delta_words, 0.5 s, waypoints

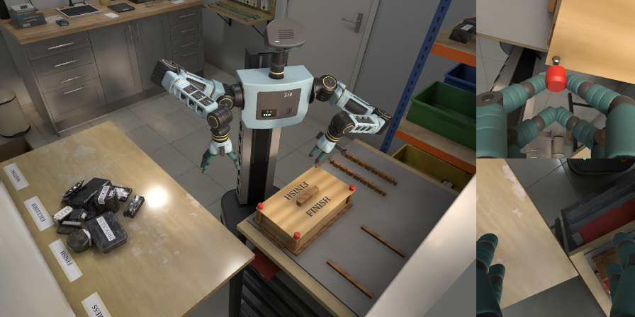R -43 844 931, 0 100 0, 97 0 22, 112, tips 19 -66 131, 19 66 131, -19 66 131, -19 -66 131. L 356 904 1067, -29 94 18, -54 0 -84, 15, tips 19 16 129, 19 -15 130, -19 -5 127, -19 5 127. Base. Camera 1850, 2 65 76, 100 -3 0

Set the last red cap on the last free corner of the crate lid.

R right 0 L left 1 down 14 tipaway 1 close 15t500477489i500537477m500525482r500475483
